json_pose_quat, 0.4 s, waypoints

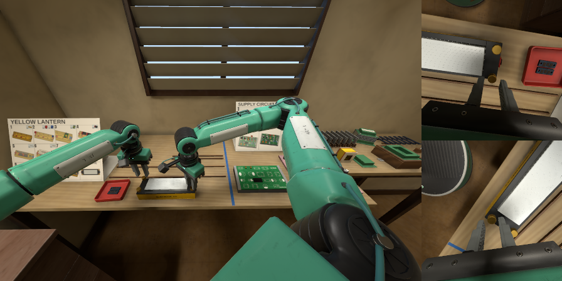R 465 -217 87, 0 0 -100, 98 17 0, 25. L 640 -75 89, 0 0 -100, 62 79 0, 28. Base. Camera 126 -55 548, 66 -50 -56, -61 -80 0
{"right": {"position": [0.465, -0.217, 0.087], "rotation": [0.001, -0.643, -0.766, 0.000], "gripper": 0.025}, "left": {"position": [0.640, -0.075, 0.089], "rotation": [0.000, 0.325, 0.946, -0.002], "gripper": 0.028}, "base": [0.000, 0.000, 0.000]}

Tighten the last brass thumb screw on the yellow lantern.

{"right": {"position": [0.465, -0.217, 0.072], "rotation": [-0.001, -0.230, -0.973, 0.000]}, "left": {"position": [0.640, -0.076, 0.072], "rotation": [0.000, -0.131, 0.991, -0.001]}}
